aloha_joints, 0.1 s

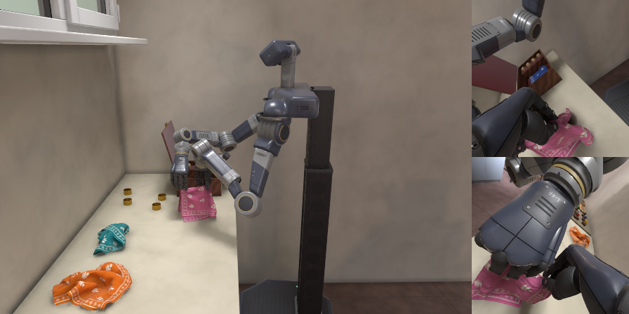R joints 0 59 -57 67 74 -77 -46, 470 122 943, 0 1 -100, -14 99 1, 0, tips 17 36 123, 21 48 125, 4 44 124, -13 47 122, -28 49 110. L joints 53 34 -68 113 65 -94 -41, 372 93 943, 0 -1 -100, -15 99 -1, 0, tips 15 -33 123, 21 -46 124, 5 -45 125, -13 -47 122, -28 -50 109. Torso joints 613. Base. Camera 63 1578 1542, 12 -95 -29, -99 -12 0
[0.928, 0.597, -1.181, 1.971, 1.134, -1.641, -0.713, 0.00, 0.015, -0.033, 0.123, 0.021, -0.046, 0.124, 0.005, -0.045, 0.125, -0.013, -0.047, 0.122, -0.028, -0.050, 0.109, 0.005, 1.026, -0.990, 1.167, 1.291, -1.336, -0.809, 0.00, 0.017, 0.036, 0.123, 0.021, 0.048, 0.125, 0.004, 0.044, 0.124, -0.013, 0.047, 0.122, -0.028, 0.049, 0.110, 0.613, 0.000, 0.000, 0.000]

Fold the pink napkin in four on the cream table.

[0.818, 0.680, -1.112, 1.982, 1.181, -1.649, -0.601, 0.01, 0.020, -0.068, 0.106, 0.018, -0.026, 0.114, 0.005, -0.036, 0.119, -0.013, -0.047, 0.122, -0.028, -0.049, 0.109, 0.033, 1.060, -0.965, 1.206, 1.313, -1.398, -0.788, 0.00, 0.020, 0.071, 0.104, 0.018, 0.026, 0.113, 0.005, 0.036, 0.119, -0.013, 0.047, 0.122, -0.028, 0.050, 0.110, 0.613, 0.000, 0.000, 0.000]
